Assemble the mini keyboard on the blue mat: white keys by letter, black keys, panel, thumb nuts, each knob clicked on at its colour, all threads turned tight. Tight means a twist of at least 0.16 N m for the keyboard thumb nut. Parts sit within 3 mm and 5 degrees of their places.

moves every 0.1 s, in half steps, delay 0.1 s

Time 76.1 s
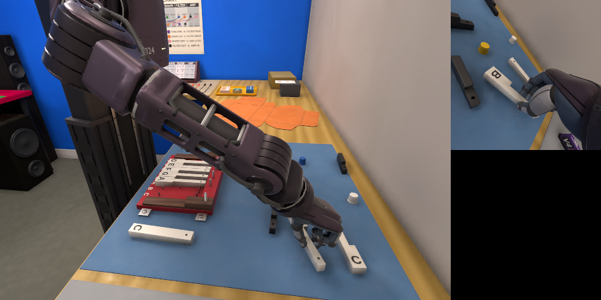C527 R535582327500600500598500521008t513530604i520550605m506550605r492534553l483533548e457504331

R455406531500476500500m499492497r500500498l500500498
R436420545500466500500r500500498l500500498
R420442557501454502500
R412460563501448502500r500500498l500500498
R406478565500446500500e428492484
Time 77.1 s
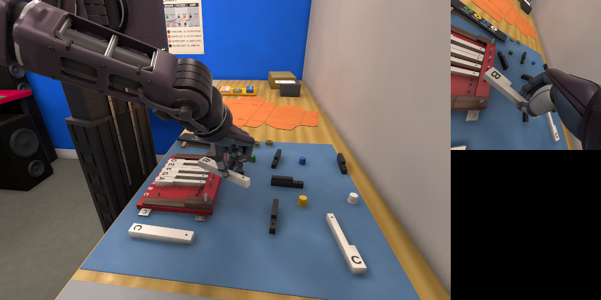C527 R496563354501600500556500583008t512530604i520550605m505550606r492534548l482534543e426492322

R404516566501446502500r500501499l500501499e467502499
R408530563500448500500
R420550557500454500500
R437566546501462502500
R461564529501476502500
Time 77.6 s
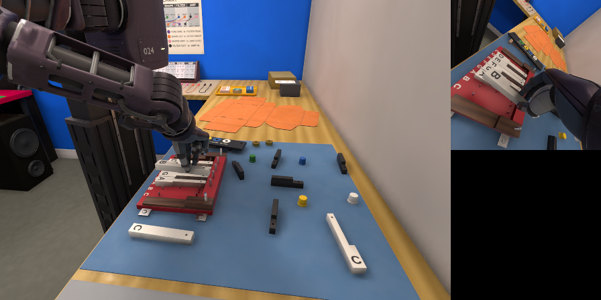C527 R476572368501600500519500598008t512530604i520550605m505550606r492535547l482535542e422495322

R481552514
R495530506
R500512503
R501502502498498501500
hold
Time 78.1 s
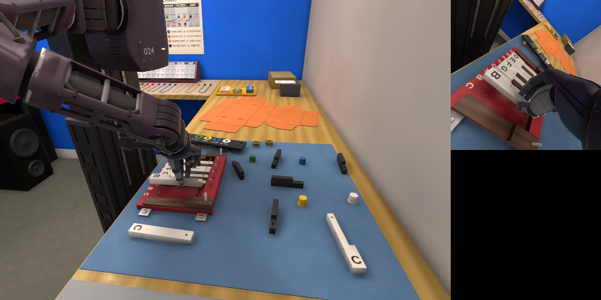C527 R473580370500600500514500599008t512530604i520550605m505550606r492535547l482535542e424498322

R500498503500500500500
R500500503502498499500
R501502502502494499500
R502504503500494497500
R502504503
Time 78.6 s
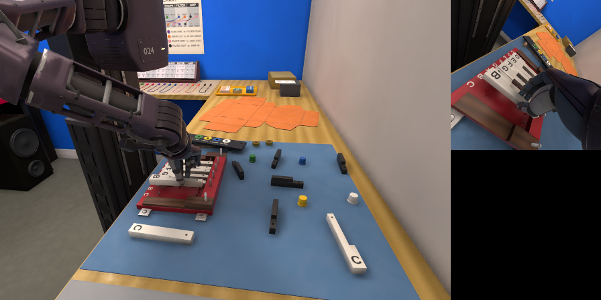C527 R474580370502600501511499599008t512530604i520550605m505550606r492535547l482535542e425498323

R501506502
R500508500
R498510501
R500512503
R500514503
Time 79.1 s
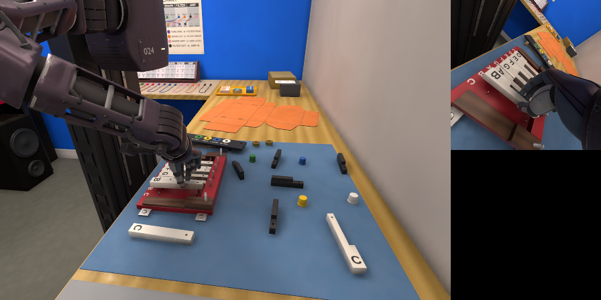C527 R473582370502600501511499599008t512530604i520550605m505550606r492535547l482535542e426499323

R501514502
R501512502
hold
Ri498492497r499501499
hold
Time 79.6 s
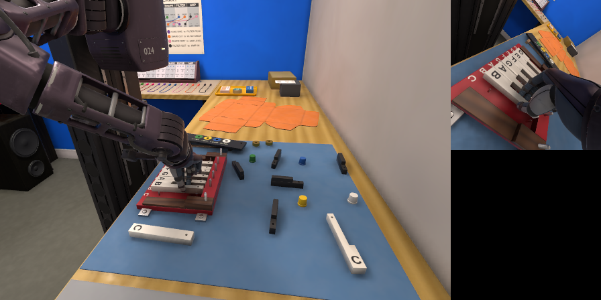C527 R474585370502600501511499599008t512529604i519550605m505550606r491536547l482535542e427501323

hold
Rt500507498i500496499m500496498
R500498503t501500500i501500500m500500501r501500500
Rt500498500i500502500m500502500
Rt500496500i500504500m500504500
R501494502i500504500
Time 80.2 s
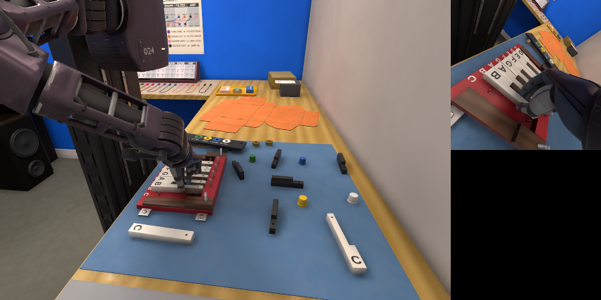C527 R473585370502600501511499599013t512527604i520552605m505552606r492536547l482535542e427501323

R501490502i500502500m500503500
R500482503m500502500r500499502l500500501
R499478498r499499503l500499503
R497476482500502500500r500497504l500498505
R497478460501504502500t500499500r500499505l500499503
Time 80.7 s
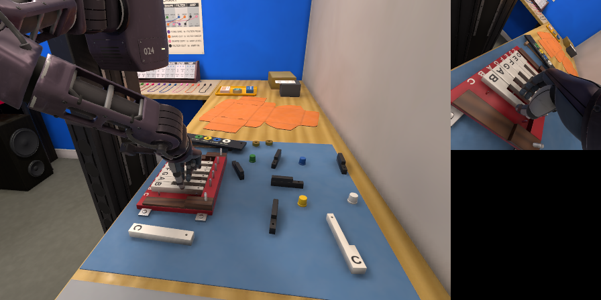C527 R473580368502600501511499599018t512525604i520554605m505555606r492534550l482534545e424499323

R495484429500506503500l501498503e469482498
R493490403498508501500r500500504l501499503
R492498389498508501500r500500502l500500501
R492504392498508501500r500500502l500500501
R493508413498506501500l500500501
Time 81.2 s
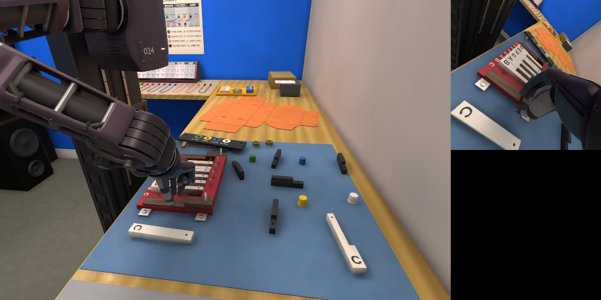C527 R471579343501600500518499598019t512524604i520554605m505555606r492534555l482532549e417496323

R497510442498504501500
R499508471
R500504490
hold
hold
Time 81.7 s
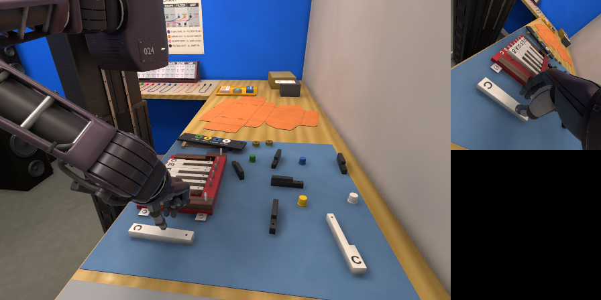C527 R471580337500600500519500598019t512524604i520554605m505555606r492534555l482532550e417497323

R501512504t500494500i500507500m500506499
R502524503
R500534503m500505500
R501534502
R500528503
R500518503
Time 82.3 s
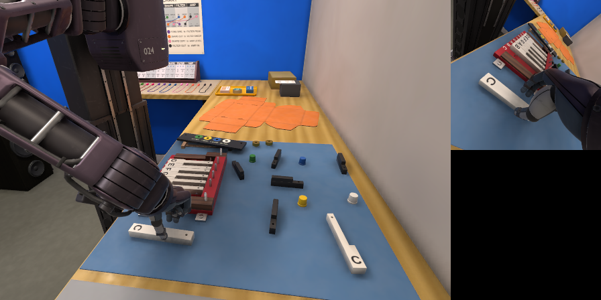C527 R471588337500600500519500598031t512518604i520561605m505561605r492534555l482532550e421501323

R500508503
R501502502
hold
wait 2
R498500501498502501500t501505500i500495500m500495500
R498502501
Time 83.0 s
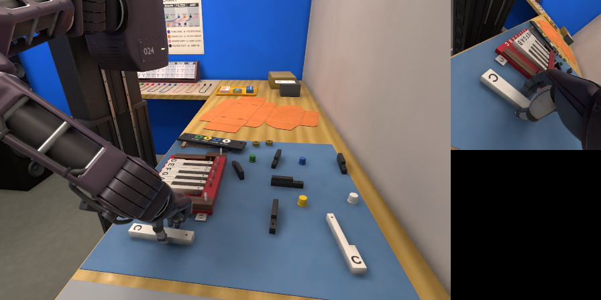C527 R471589337500600500519500598029t512519604i520560605m505560605r492534555l482532550e421501323

Rt500505500i500495500m500495500
Rt500504500i500495500m500495500
Rt500504500i500495500m500494500
Rt500501500i500499500m500499500
Rt501507498i499498499m500498498r499500499
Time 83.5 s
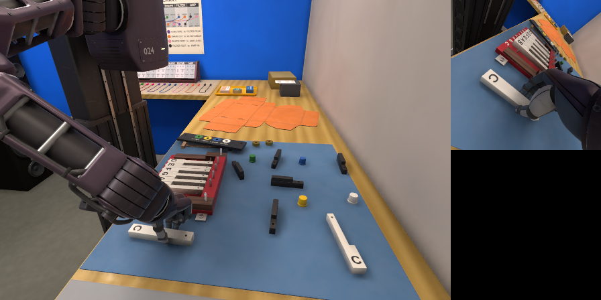C527 R471589337500600499520501598020t513522605i520554606m505554606r492534555l482532550e421501323

R501496502t501513496i499496498m500496497r500500497l500501498
R501484502t501516495i499494498m500493497l501500498e494488499
R500466507t501514496i499493498l501501498e490478497
R500452527500498500500i499492498m499492497r500500498l501501498e479476498
R503448550500496500500r500500498l500500498e474480499
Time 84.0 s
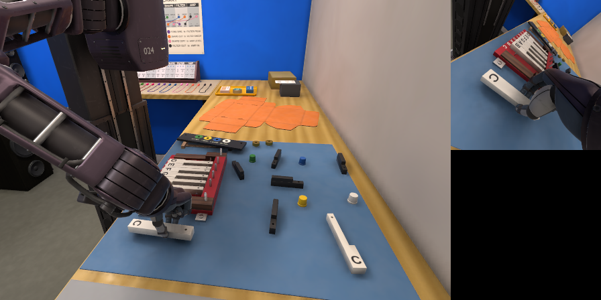C527 R471584339500600499520501598018t513524604i520555605m505555605r492534552l483533547e419498323

R506460575500496500500t501514496i499493498r500500498l500500498e484484499
R507478590500496500500r500500498l500500498
R507494594500494500500
R505500588502494499500r499500498l500501498
R504506569
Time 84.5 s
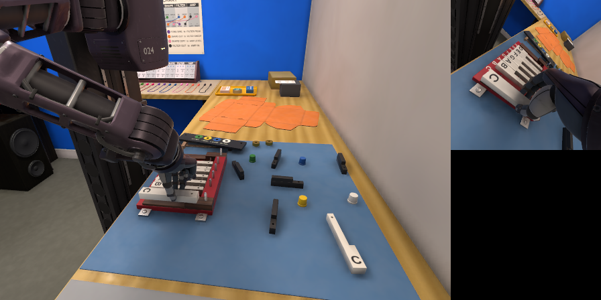C527 R473579359500600499515501599018t513524604i520555605m505554605r492534549l482534544e420497322

R503508548
R502506526500498500500r500501499l500501499
R500502510
hold
hold
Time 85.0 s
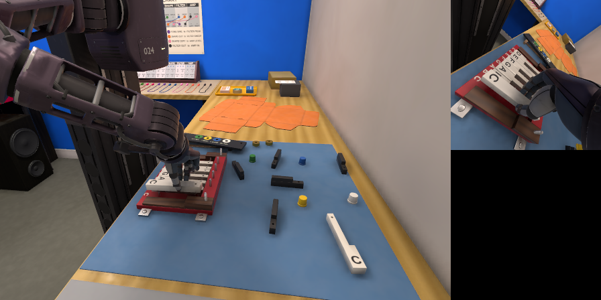C527 R473580365500600499514500599018t513524604i520555605m505554605r492535548l482535543e422498322

Rm500493498r500501499
R501500502500500497500
R498500501498496494500
R497500502498496494500
R497502502
R500506503
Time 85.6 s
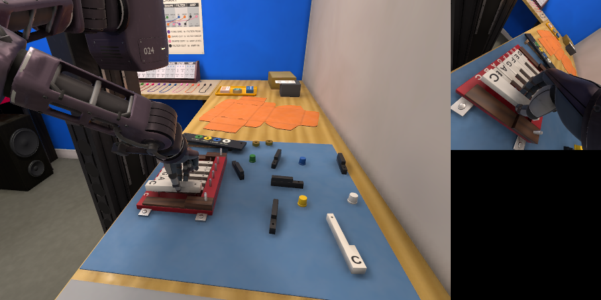C527 R472580365504600499512501599018t513524604i520555605m505554605r492535547l482535543e421498322

R501512502
R500514503
R500510503
R500506503
R501504502
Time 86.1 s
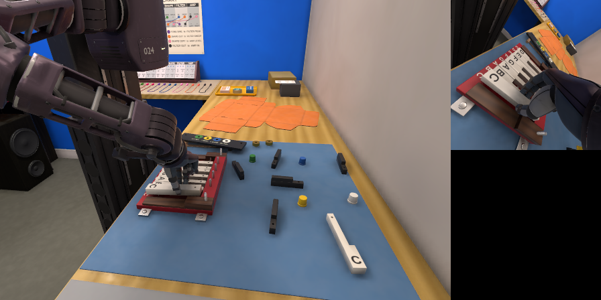C527 R472583365504600499512501599018t513524604i520555605m505554605r492535547l482535543e422499323

R501504502
hold
hold
Rt500514496m500493497r500501500
hold
Rt500511497i500495499m500495498
